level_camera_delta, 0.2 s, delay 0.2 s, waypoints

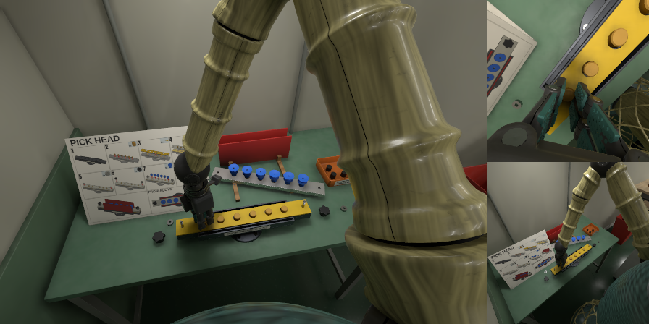R -125 643 408, 0 100 0, 55 0 -83, 18. Base. Head -22 44. Camera 1576, 0 70 72, 100 0 0

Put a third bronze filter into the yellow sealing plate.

R500500500500500500518 B500500500 E502499
